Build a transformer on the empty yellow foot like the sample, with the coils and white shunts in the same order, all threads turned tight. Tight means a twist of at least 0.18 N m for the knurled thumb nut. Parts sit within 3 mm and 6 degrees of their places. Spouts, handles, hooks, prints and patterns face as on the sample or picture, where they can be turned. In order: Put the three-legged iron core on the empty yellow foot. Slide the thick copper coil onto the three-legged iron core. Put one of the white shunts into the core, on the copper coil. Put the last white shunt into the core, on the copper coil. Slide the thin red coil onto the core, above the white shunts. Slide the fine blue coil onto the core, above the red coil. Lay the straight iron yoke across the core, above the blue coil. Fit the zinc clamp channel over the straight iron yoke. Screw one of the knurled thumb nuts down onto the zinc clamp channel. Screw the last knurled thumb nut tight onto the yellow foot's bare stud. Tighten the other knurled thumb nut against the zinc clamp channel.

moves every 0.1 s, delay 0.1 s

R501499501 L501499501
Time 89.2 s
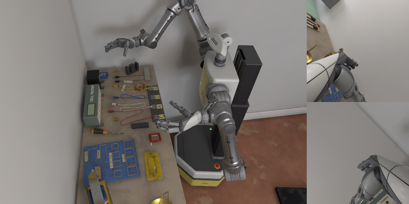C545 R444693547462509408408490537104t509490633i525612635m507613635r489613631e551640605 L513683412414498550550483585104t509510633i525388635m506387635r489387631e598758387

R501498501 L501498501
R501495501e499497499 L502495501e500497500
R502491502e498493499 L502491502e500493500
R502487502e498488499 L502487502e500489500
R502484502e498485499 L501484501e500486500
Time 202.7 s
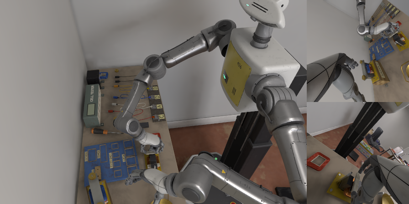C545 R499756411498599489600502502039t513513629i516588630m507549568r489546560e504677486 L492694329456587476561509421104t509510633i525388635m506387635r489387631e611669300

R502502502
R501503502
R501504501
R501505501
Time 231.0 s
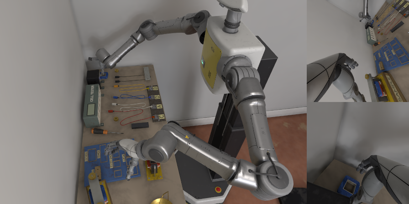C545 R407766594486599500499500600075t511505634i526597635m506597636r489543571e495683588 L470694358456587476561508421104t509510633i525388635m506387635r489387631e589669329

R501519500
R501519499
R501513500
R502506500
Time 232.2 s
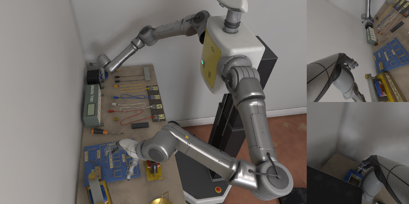C545 R407775594486599500499499600064t512510634i525590635m506590636r489543571e495688584 L470694358456587476561509421104t509510633i525388635m506387635r489387631e589669329

Rt501504500i500495500m500495500
Rt500501500i500499500m500499500
Rt500508500i500497500m500497499r500500499
Rt501517498i499494499m500493498r500500497
Rt501522498i499491499m500490498
Rt501520497r500500497
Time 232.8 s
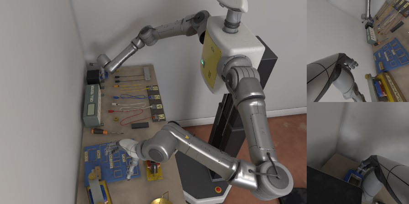C545 R407775594486599500499499600059t512513634i525588635m506588635r489543569e495688584 L470694358456587476561509421104t509510633i525388635m506387635r489387631e589669329

Rt501521497i499488499m500488498r500500497
Rt501521497r500500497
Rt501521497r500500497
R501498500t501521497r500501497
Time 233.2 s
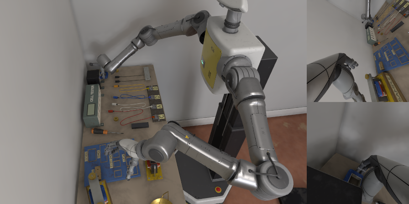C545 R407775594486599500499499600058t512513634i525587635m507587635r490543565e495688584 L470694358456587476561509421104t509510633i525388635m506387635r489387631e589669329

R501493500t501522497r500501497
R501485501t501522497i499489499
R502472501t501522497r500501498
R502461501t501522497e499478517
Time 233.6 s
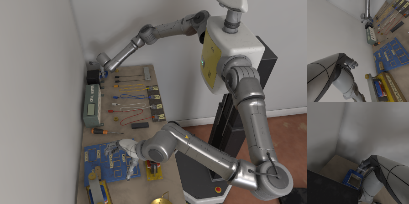C545 R407769594486599501499499600058t512513634i525587635m507587635r489544562e496685587 L469694358456587476561508421104t509510633i525388635m506387635r489387631e589669329

R501454501t501522497r500501499e499472518
R501451501t501522497r499502499e499472516
R501452500t501522497e500475513
R501456500t501522497e499478510
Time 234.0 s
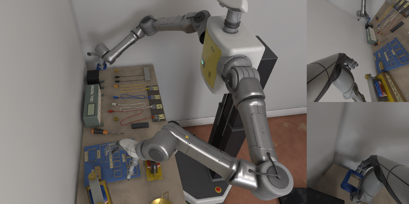C545 R407750594486599501499499600058t512513634i525587635m507587635r489547560e496673596 L470694358456587476561508421104t509510633i525388635m506387635r489387631e589668329

R500466500t501522497
R501478501t501522497
R501489500t501522497
Rt501522497
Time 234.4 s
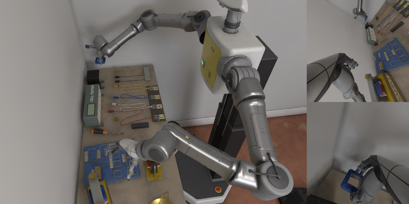C545 R407740594486599500499499600058t512513634i525587635m507587635r488547560e497668598 L470694358456587476561509421104t509510633i525388635m506387635r489387631e589669329

Rt501522497
Rt501522497
Rt501522497 B500501500
Rt501522497 B496507500
Rt501522497 B489520500
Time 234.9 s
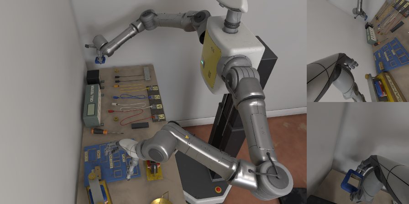C545 R407740594486599500499500600058t512513634i525587635m507587635r488547560e497668597 L470694358456587476561508421104t509510633i525388635m506387635r489387631e589669328

Rt501522497i500489499 B481534499
Rt501522497 B476544499
Rt501522497 B473549500
Rt501522497 B473549501
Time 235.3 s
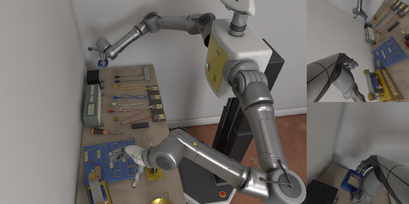C545 R418740581486599500499500600058t512513634i526587635m507587635r488547560e509668583 L480694345456586476560508421104t509510633i525388635m506387635r489387631e601668312

Rt501522497 B476544500
R498503504t501522497 B482533500
Rt501522497 B489520500
Rt501522497
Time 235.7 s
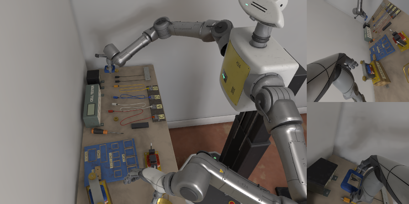C545 R429739564486599501499499600058t512513634i526587635m507587635r488547560e518669568 L492694327456587476560509421104t509510633i525388635m506387635r489387631e610669299

Rt501522497
Rt501522497
Rt501522497
Rt501522497
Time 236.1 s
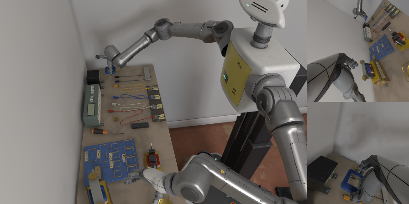C545 R429741565487599500499500600058t512513634i526587635m507587635r488547560e518668568 L490694329456587476560508421104t509510633i525388635m506387635r489387631e610669299

Rt501522497
Rt501522497
Rt501522497
Rt501522497
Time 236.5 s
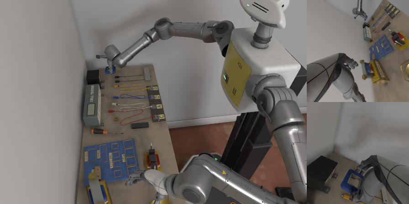C545 R429739564486599501499499600058t512513634i526587635m507587635r488547560e518668568 L492694328456587476560509421104t509510633i525388635m506387635r489387631e610669299

Rt501522497
Rt501522497
R505497494500498500500t501522497
R509497485500495500500t501522497
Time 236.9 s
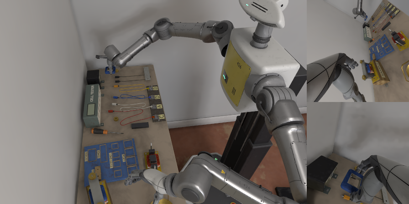C545 R429740564486599500499499600058t512513634i526587635m507587635r488547560e519668569 L491694328456587476560508421104t509510633i525388635m506387635r489387631e610669299

R514496471500491500500t501522497
R519496458500487499500t501522497
R523495451500485499500t501522497e501499502
R524495448500484499500t501522497e499498500
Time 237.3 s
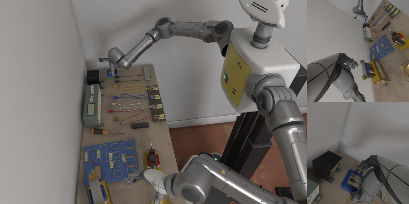C545 R435738550487599499484499599058t512513634i526587635m507587635r488547560e521668571 L491694328456587476560508421104t509510633i525388635m506387635r489387631e610669299

R524495448500484499500t502522497e497500497
R525496447500484498500t502522497e496502494
R524495447500483498500t502522497e494504491
R524495447500483498500t502522497e492504489
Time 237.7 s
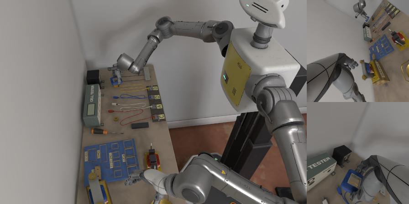C545 R445736528489599497462498592058t512513634i526587635m507587635r488547560e520668570 L491694328456587476560508421104t509510633i525388635m506387635r489387631e610669299

R524495447499484499500t502522497i498489499e491505487
R524495447499484499500t502522497e489504484
R524496447500483499500t502522497e488504482
R524497448500483498500t502522497
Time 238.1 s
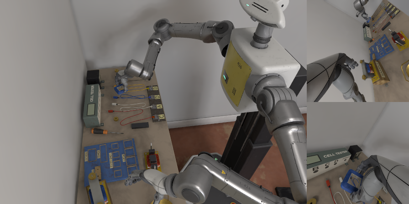C545 R455735506491599495441499581058t512513634i525587635m507587635r488547560e516670564 L491694328456587476560508421104t509510633i525388635m506387635r489387631e610669299

R524497448499484499500t502522497m500489498
R524499449499484499500t502522497
R524500449499484499500t502522497e487508473
R524501448499484500500t502522497e487507471
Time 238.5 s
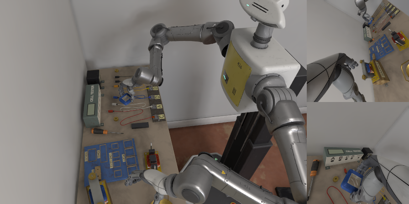C545 R465734483494600493423500564058t512513634i525587635m507587635r488547560e511674554 L491694328456587476560508421104t509510633i525388635m506387635r489387631e610669299

R524502448499484500500t502522497e488508470
R524503449499484500500t502522497e489508468
R524503449499483500500t502522497e490508467
R524503449498483500500t502522497e491508466
